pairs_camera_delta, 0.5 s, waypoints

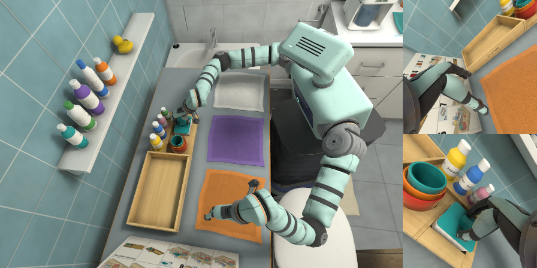R -93 -52 1007, 11 49 86, -98 -8 17, 45, tips 13 11 105, 17 68 105, 4 68 105. L 71 266 700, 11 49 86, 99 -7 -8, 78, tips 12 7 104, 17 -82 106, 3 -85 105. Base. Camera 1693, -11 -49 -86

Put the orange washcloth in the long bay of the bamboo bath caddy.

R: position x=+7 y=-20 z=-33 grip=+1 thumb thumb_x=+0 thumb_y=+0 thumb_z=+0 index index_x=+0 index_y=+1 index_z=+0 middle middle_x=+0 middle_y=+0 middle_z=+0 | L: position x=+0 y=+0 z=+0 grip=-1 thumb thumb_x=+0 thumb_y=-1 thumb_z=+0 index index_x=+0 index_y=-4 index_z=-1 middle middle_x=+0 middle_y=+0 middle_z=+0 | base forward=+0 left=+0 turn_left=+0.0
